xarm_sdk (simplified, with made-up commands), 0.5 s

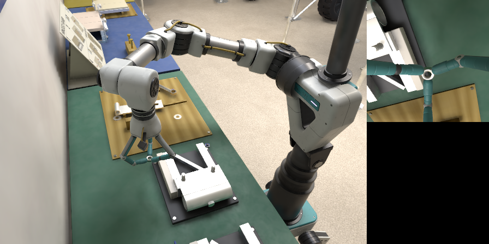R 610 -5 105, 0 0 -100, 71 -70 0, 14, tips 0 -13 166, 12 7 167, -12 7 167. Base. Camera 658 509 730, -21 -72 -66, -96 28 0
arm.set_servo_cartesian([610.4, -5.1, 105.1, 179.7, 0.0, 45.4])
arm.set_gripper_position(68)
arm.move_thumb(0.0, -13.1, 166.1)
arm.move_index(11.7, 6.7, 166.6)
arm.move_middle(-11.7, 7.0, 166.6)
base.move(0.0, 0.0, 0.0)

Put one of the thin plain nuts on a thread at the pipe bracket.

arm.set_servo_cartesian([505.1, 20.3, 115.3, 180.1, 0.1, 106.6])
arm.set_gripper_position(0)
arm.move_thumb(0.0, -7.1, 163.4)
arm.move_index(2.9, 2.2, 162.2)
arm.move_middle(-3.2, 2.3, 162.2)
base.move(-0.1, 0.0, 0.0)
